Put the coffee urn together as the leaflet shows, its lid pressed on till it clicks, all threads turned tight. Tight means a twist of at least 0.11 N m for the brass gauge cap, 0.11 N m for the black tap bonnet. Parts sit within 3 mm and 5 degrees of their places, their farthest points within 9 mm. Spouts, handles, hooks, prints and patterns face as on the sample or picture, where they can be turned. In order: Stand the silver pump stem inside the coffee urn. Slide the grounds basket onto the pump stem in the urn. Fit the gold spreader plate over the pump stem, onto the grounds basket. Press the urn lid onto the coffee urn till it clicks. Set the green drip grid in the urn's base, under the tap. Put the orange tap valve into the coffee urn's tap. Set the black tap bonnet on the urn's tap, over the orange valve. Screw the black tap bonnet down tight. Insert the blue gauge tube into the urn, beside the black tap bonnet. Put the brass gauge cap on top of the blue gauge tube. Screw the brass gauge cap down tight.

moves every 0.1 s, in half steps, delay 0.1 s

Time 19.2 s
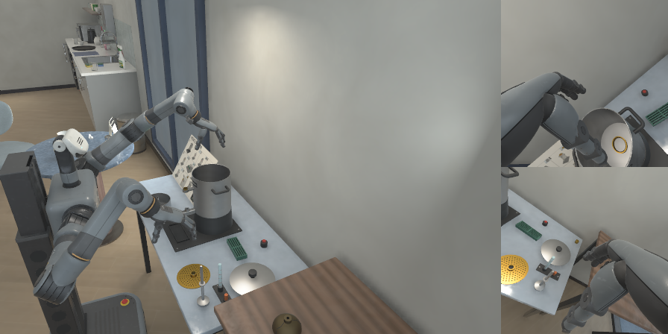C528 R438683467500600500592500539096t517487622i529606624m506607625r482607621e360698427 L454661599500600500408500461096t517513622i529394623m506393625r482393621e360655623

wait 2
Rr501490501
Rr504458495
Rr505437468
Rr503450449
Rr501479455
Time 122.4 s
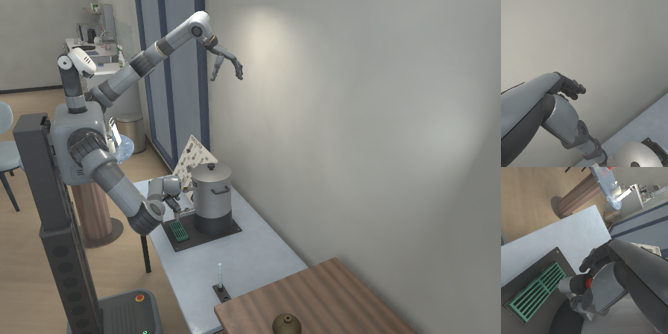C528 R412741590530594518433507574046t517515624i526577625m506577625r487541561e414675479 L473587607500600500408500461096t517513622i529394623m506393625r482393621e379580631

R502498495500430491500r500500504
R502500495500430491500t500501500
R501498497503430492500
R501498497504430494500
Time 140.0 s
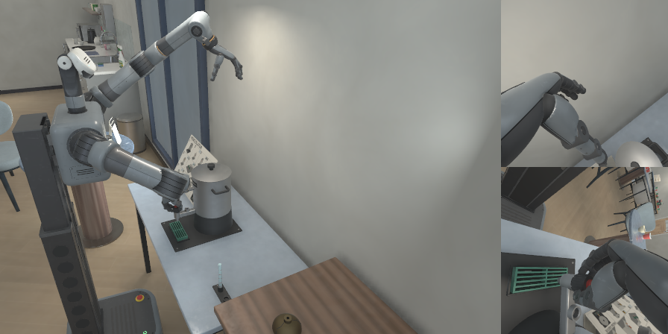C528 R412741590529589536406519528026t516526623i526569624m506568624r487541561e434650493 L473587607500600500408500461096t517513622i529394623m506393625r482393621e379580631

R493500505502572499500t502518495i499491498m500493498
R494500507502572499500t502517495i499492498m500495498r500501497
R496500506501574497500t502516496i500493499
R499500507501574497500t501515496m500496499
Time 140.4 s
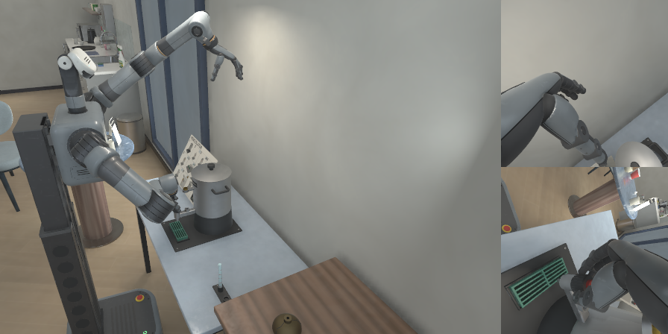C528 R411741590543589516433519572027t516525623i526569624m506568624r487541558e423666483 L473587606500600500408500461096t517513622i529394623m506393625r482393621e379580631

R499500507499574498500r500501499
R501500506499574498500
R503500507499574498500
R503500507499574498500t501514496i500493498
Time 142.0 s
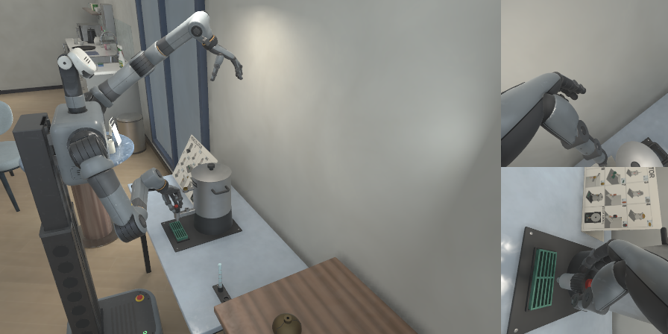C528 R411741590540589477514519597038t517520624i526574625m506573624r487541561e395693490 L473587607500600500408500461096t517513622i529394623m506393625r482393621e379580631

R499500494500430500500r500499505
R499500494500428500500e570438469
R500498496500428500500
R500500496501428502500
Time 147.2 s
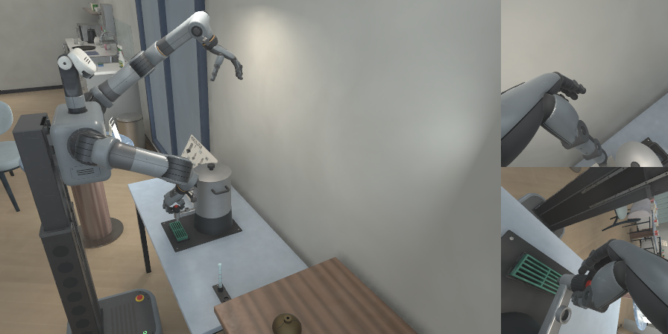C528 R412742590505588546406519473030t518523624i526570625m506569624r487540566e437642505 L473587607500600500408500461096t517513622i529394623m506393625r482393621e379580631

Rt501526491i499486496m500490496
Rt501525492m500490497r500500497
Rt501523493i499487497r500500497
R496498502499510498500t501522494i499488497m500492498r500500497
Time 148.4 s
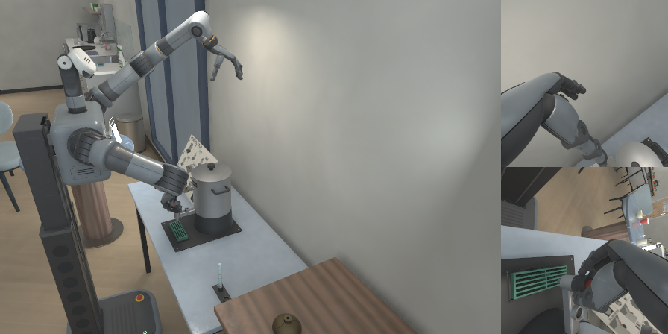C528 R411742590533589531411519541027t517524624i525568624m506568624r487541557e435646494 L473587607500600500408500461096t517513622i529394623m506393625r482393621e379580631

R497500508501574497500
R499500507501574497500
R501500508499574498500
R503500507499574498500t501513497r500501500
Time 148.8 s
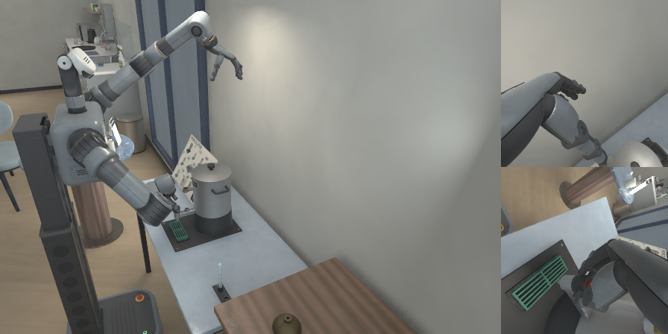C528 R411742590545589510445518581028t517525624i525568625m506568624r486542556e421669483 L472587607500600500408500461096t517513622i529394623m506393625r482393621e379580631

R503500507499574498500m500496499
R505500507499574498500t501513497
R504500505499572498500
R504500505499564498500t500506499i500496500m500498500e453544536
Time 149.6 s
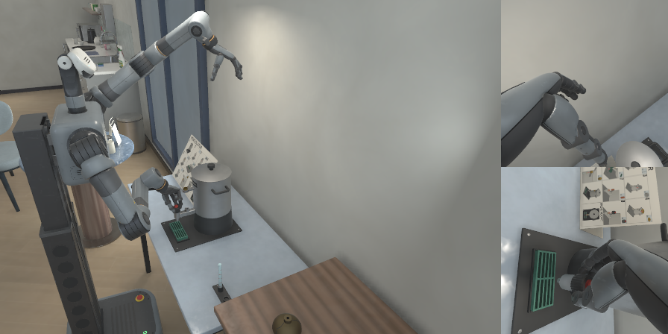C528 R411742591538589474523518596031t518523624i526570625m506569624r486543556e399691491 L472587607500600500408500461096t517513622i529394623m506393625r482393621e379580631

R498500495500436500500t499497500i500502500m500503500
R497500493500424500500t500497500i500503500
R497500493500422500500i500503500
R497500493501420502500i500502499
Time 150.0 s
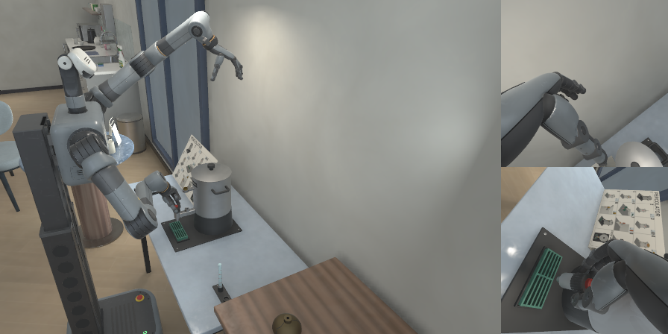C528 R412742590547588493479519596037t517520624i526574625m506572624r486543556e407684485 L473587607500600500408500461096t517513622i529394623m506393625r482393621e379580631

R498500495501420502500i500500499r500499502e579412496
R499500494501422502500t500507500i499494500m500496501r500497510
R500498496499422503500t500506499i500496500m500496500
R502498495499430503500t500506500i500495500m500495500r500499507
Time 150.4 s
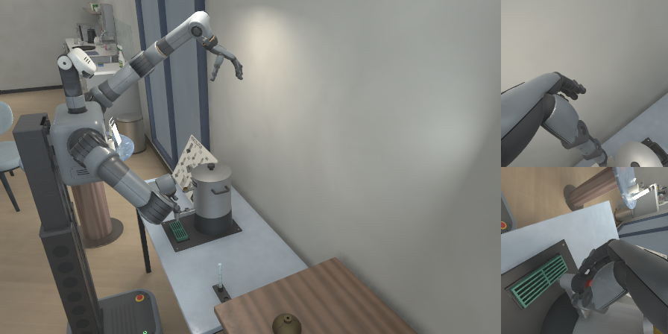C528 R412742590542588521426520564031t517523624i526571625m506570625r487540564e426662485 L473587607500600500408500461096t517513622i529394623m506393625r482393621e379580631

R503498497501446502500t500505499m500498499
Rt500515496i499493498m500494497r500500498
R498498501501508502500t501524493i499488497m500489496r500500497
R496498502501538502500t501524492i499488497m500489496r500500497
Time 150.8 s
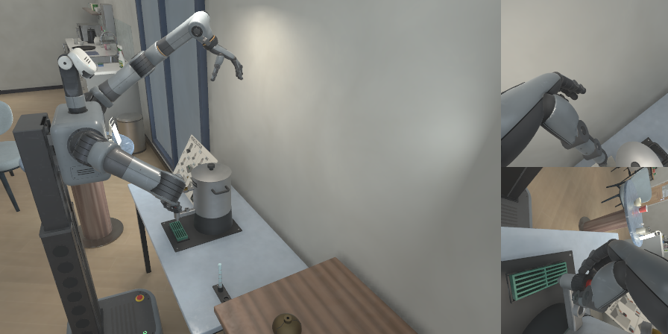C528 R412742590536588530413520546028t518525623i526570624m506568624r487540565e432652490 L473587607500600500408500461096t517513622i529394623m506393625r482393621e379580631

R495498504500560500500i499488497m500489496r500500497
R494498507500572500500t502523493r500500497
R497498508500576500500t502521494m500489497r500500497
R499498507500576500500t502520494i499489498m500490497r500500497
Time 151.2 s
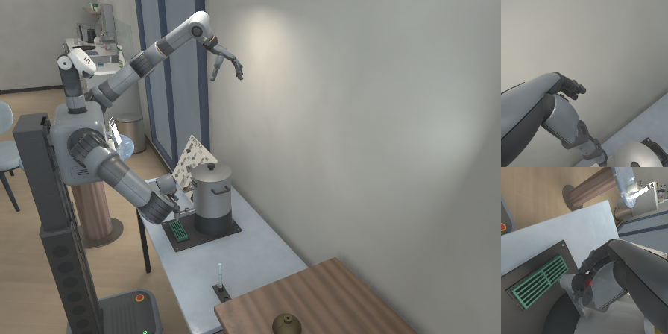C528 R412742590544589512442519579027t517526623i526570624m506568624r487540561e422667484 L473587606500600500408500461096t517513622i529394623m506393625r482393621e379580631

R499498507499576498500t501519495i499490498m500491497
R501500508499576498500t501517495i499491498r500501498
R503500507501576497500t501516496i499492498m500492498r500501498
R502500505501568497500t500508498i500496499m500496499r500500499
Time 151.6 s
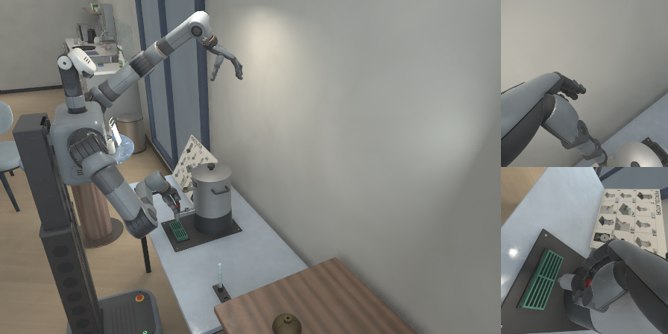C528 R411742590543589486493519598027t517525623i526570625m506568624r487541558e407684485 L472587607500600500408500461096t517513622i529394623m506393625r482393621e379580631

R504500505499552498500t500501500i500500501m500500501r500499501
Rt500499500i500501500m500501500
R502500499499490498500t500499500i500502500m500502500
R498500496500460500500t500499500i500502500m500503500e537472475
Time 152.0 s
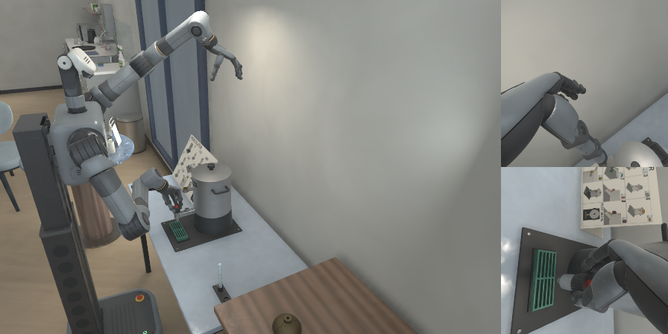C528 R412742591538589474522519596031t518523624i526571625m506569625r487540559e398692491 L472587607500600500408500461096t517513622i529394623m506393625r482393621e379580631

R498500495500436500500t499498500i500503500m500503500
R497500493500424500500t499497500i500503500m500503500
R497500493500420500500
R498500495501420502500r500500501
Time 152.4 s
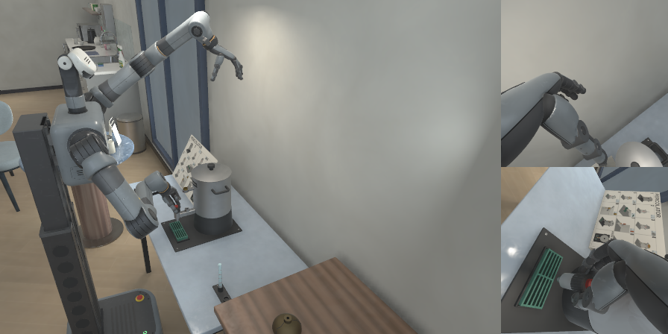C528 R412742590547588493477519596037t517521624i526574625m506573625r487540559e408684485 L473587607500600500408500461096t517513622i529394623m506393625r482393621e379580631

R498500495501420502500i500499500r500500504
R499500494501420502500t500506500i499494500m500495500r500500508
R501498493501420502500
R504498494501430502500i499494500m500495500
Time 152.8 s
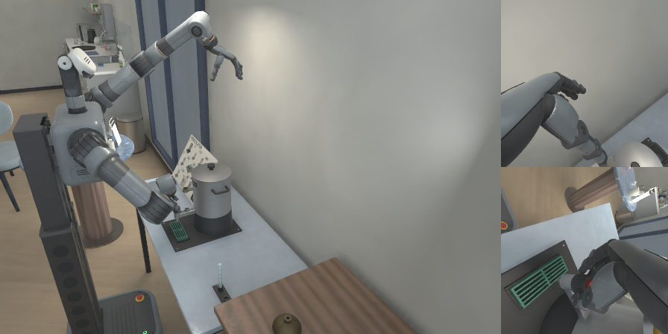C528 R412742590543588520429520567033t517522624i526571625m506571625r487540565e422667483 L473587607500600500408500461096t517513622i529394623m506393625r482393621e379580631

R503498497499446503500t500505499i500497499m500498499
R501498497499464503500t501514497i499492498m500495498r500500497
Rt502522493i499488496m500491496
R500498500t501520494i499489497m500492497r500500497
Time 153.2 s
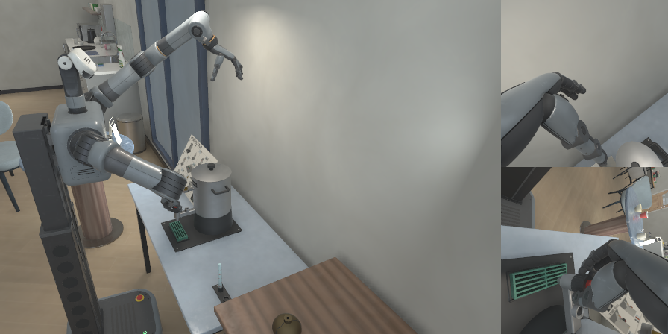C528 R412742590533588533410519539028t517525624i526570625m506568624r487540565e433650491 L473587607500600500408500461096t517513622i529394623m506393625r482393621e379580631

Rt501520494i499488497m500491497r500500497
Rr500500497
Rt501519495r500500497
Ri499489497r500500497
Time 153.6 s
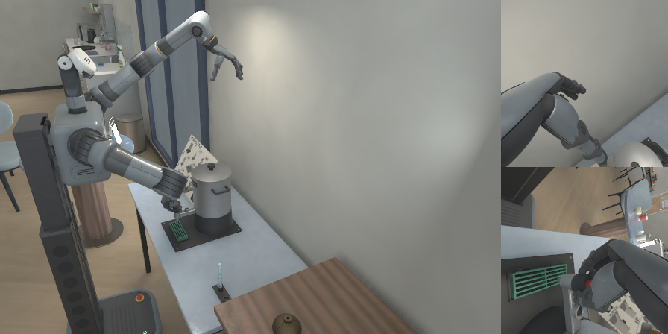C528 R412742590532589533410519539027t517525623i526569625m506568624r487540561e434649492 L473587607500600500408500461096t517513622i529394623m506393625r482393621e379580631

R498496501t500518495m500492497
Ri499490498m500492498r500501497
Rt500517496m500493498
Rt500516496
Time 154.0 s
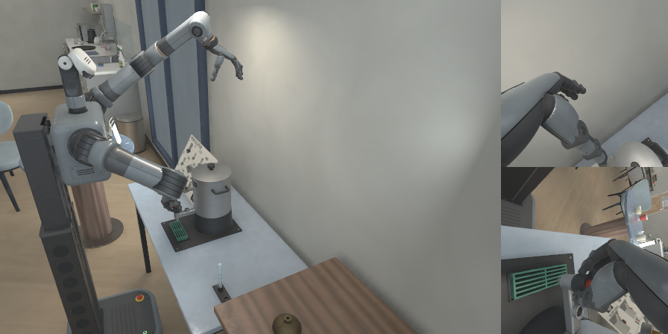C528 R412742590532589533410519539027t517525623i526570625m506568624r487541558e434649492 L473587607500600500408500461096t517513622i529394623m506393625r482393621e379580631

Rt500515496i499491498r500501499
R496498502499502498500t500514497i499492498m500494498
R496498502499514498500t500513497r500501499
R495496504500532500500m500495498
R496498506500554500500t500513497i500493499
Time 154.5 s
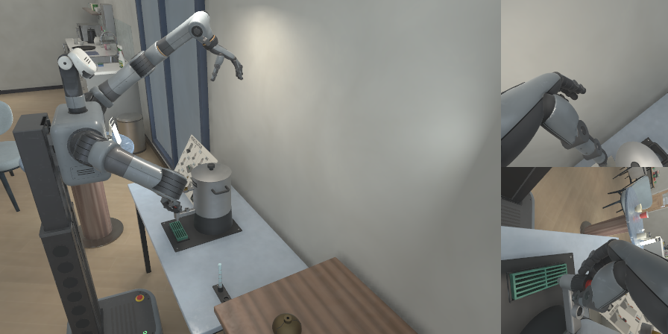C528 R412742590534589531411519542028t517524624i526569625m506568624r486542556e433651491 L473587607500600500408500461096t517513622i529394623m506393625r482393621e379580631

R494498507502570499500
R496498506502576499500
R497498508499578498500
R500498509499580498500
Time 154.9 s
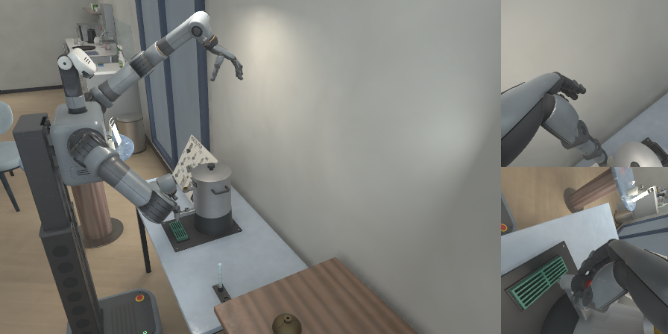C528 R411742590544589513439519577028t516524624i526569625m506568624r486542556e421669483 L473587606500600500408500461096t517513622i529394623m506393625r482393621e379580631

R501498508501580497500t501512497i500494498m500496499
R501498508501580497500t501511497e434566529
R502498505499576498500t500509498i500496499m500497499
R502498505499562498500t500503500i500498500m500499500
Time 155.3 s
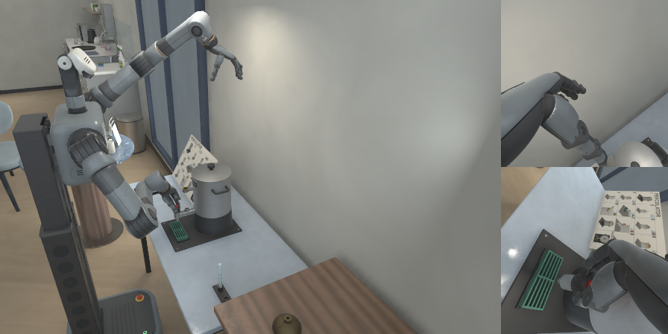C528 R411742591544589487492519598028t517524624i526569625m506568624r486542556e406685486 L472587607500600500408500461096t517513622i529394623m506393625r482393621e379580631

R503498503499542498500t500499500i500500501m500500499
R500498500499510498500t500499500i500501500m500501500
R498500496500478500500t500499500i500502500m500502500
R498500495500450500500t499498500i500502500m500503500
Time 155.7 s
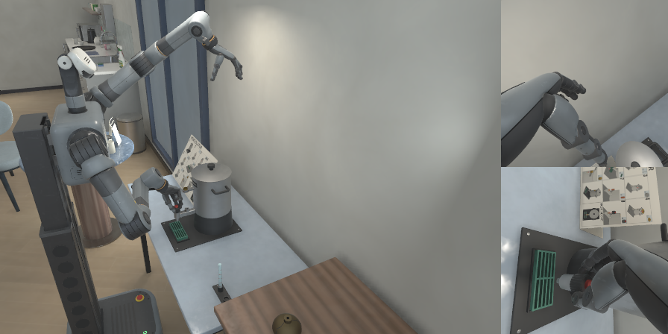C528 R411741591538589474522519596031t517522624i526570625m506569624r486542556e399691491 L472587607500600500408500461096t517513622i529394623m506393625r482393621e379580631

R498500495500434500500t499496500i500504500m500504500
R498500495500428500500
R498500495500426500500t500498500r500499502
R499500494501426502500r500499505e570426484
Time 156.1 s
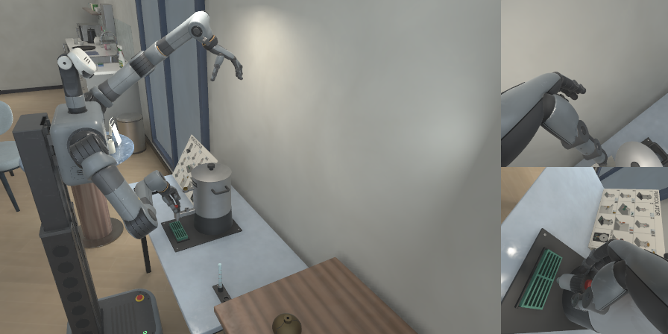C528 R411741591546588492480519596038t516519624i526574625m506573624r486542556e408683485 L473587607500600500408500461096t517513622i529394623m506393625r482393621e379580631

R499500494501428502500t501501500r500499505
R502500495501428502500i500499500r500499506
R502500495499426503500r500499505
R502500495499426503500r500499504
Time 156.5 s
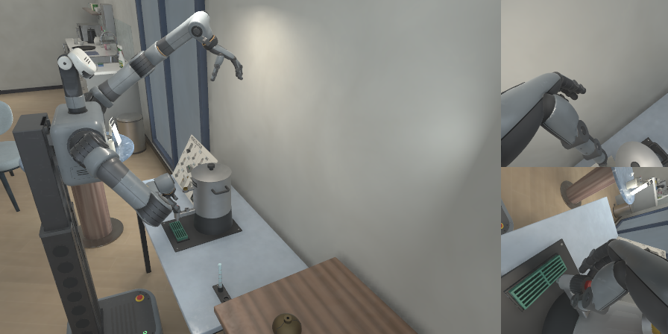C528 R411741590544588517434519572039t517519624i526575625m506573624r487541562e423667484 L473587607500600500408500461096t517513622i529394623m506393625r482393621e379580631

R504500494500428500500r500500503
R507500495500430500500
R507500497498434501500t500502500i500497500m500499501e536412580
R507500497498434501500t500506500i499493500m500496501
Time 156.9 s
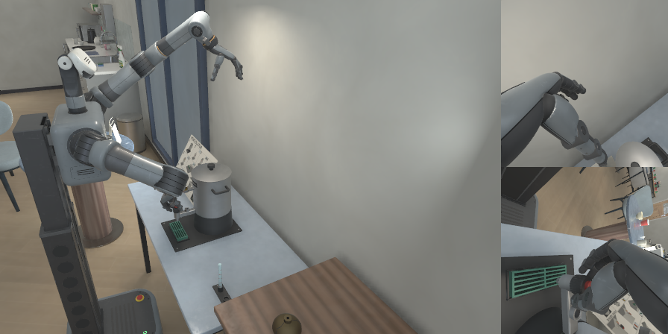C528 R411741590529588537406520528038t517519624i526574625m506573624r487540566e436644496 L473587607500600500408500461096t517513622i529394623m506393625r482393621e379580631

R503500497498430501500m500495500
R501500497498438501500t500505500i500498500m500495500
R500500500499454503500t500507498i500494498m500497498r500500499
R500500500499482503500t501515496i499490497m500495497r500500497
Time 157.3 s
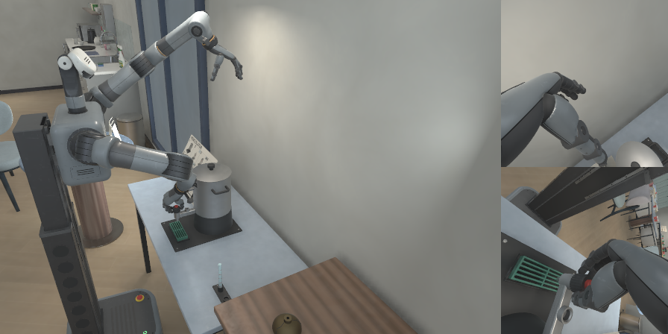C528 R412741590510588546404520482031t517523624i526571626m506569625r487540567e438640505 L473587607500600500408500461096t517513622i529394623m506393625r482393621e379580631

R498498501498512501500t501518495i499489497m500494497e502490499
R496498500499538498500t501518495r500500497
R494498501499554498500t502518495i499489497r500500497
R496498500500560500500r500500497
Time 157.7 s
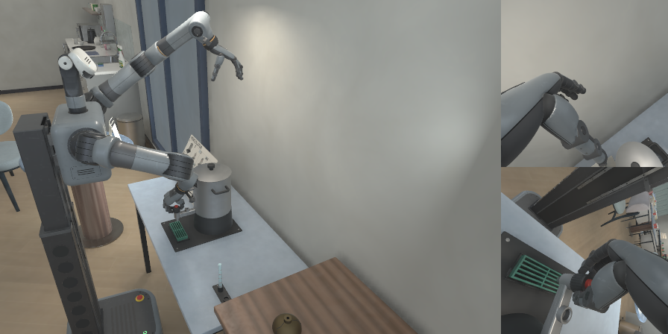C528 R412742590511589545403519486027t517525623i526570625m506567623r487541564e438640505 L473587607500600500408500461096t517513622i529394623m506393625r482393621e379580631

R496498500500558500500r500500497
R494498501500556500500e490528458
R492498501501558502500t502517496r500501497
R493498503502560499500t504528491i499484496m500490497
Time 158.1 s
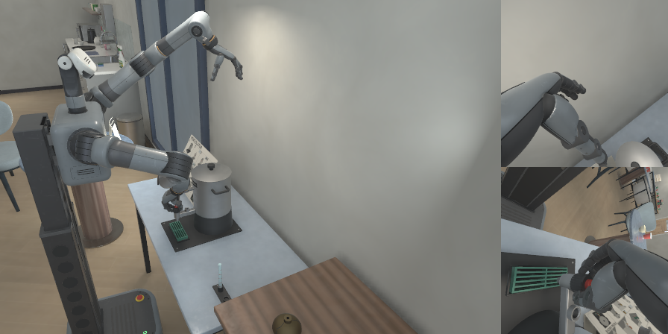C528 R412742590528589536406519527027t517525623i526569625m506567623r487541560e438640500 L473587607500600500408500461096t517513622i529394623m506393625r482393621e379580631

R493498503502560499500t505535486i498481494m500487495
R495498502502562499500t505536485i498480494r500501499
R495498504501562497500t505538484i498479493m500485494r500501499
R495498504501562497500t505537485r500501499
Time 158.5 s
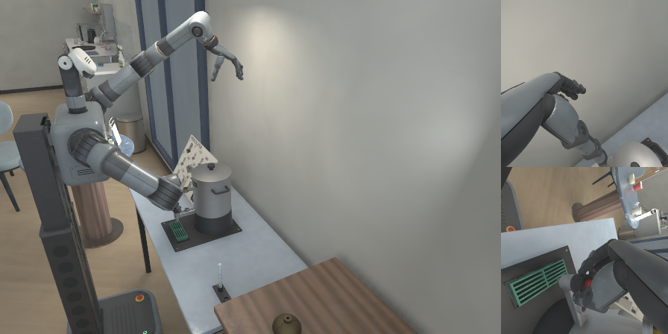C528 R412742590540589521426518565026t516525623i526569625m506566623r487542558e428659487 L473587606500600500408500461096t517513622i529394623m506393625r482393621e379580631

R495498504499562498500t505536486m500486495
R497498503499562498500t505535486i498480494m500487495
R497500503499562498500t505533488i498481495m500488496
R498500505499562498500t505531489i499482495m500489496
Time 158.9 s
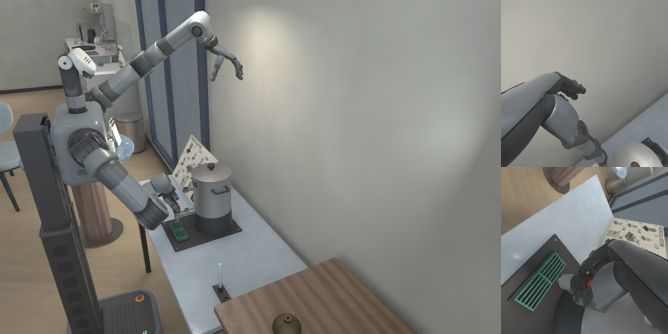C528 R412742591546589501462518591026t516525623i526569625m506566623r486543557e416675484 L473587607500600500408500461096t517513622i529394623m506393625r482393621e379580631

R500500504499562498500t504530490
R499500503497554499500t504528490i499483495m500490496e460542529
R499500503497542499500t504527491i499484495
R498500501497526499500t504526492i499484496m500491497
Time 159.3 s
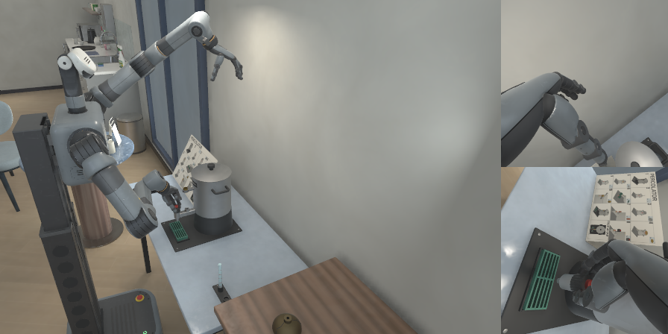C528 R412742591541589480507518598026t517525623i526569625m506566624r486543557e405687489 L473587607500600500408500461096t517513622i529394623m506393625r482393621e379580631

R497500499499512498500
R497500499
hold
Rt503525492i499485496
